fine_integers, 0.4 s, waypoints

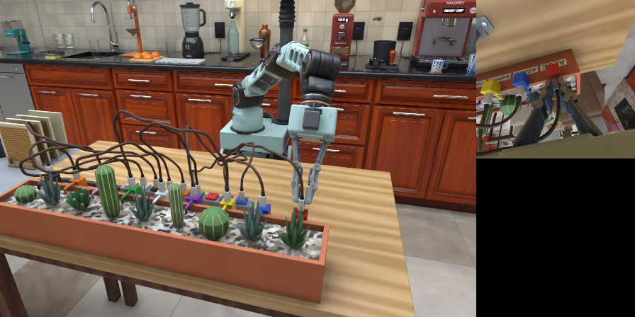R 764 316 134, 57 -2 -82, 2 100 -1, 12. Base. Camera 1402 372 508, -87 -27 -42, -28 96 -2
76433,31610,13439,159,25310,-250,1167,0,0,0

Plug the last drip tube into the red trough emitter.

76438,31608,9675,82,25853,-445,0,10,0,-1
